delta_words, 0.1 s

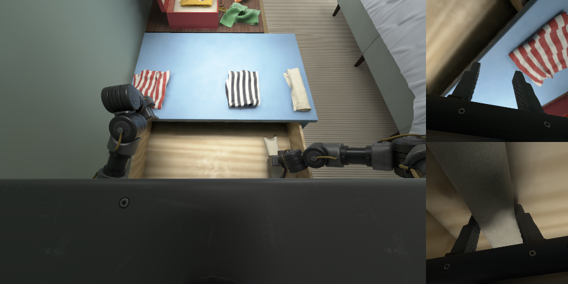R 307 825 266, 0 95 31, -100 0 0, 51. L -241 575 386, 4 91 41, -51 -34 79, 50. Base. Head 0 66. Camera 1487, 0 91 41, 100 0 0

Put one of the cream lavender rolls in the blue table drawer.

R right 7 down 3 tipaway 0 close 2 B500500500
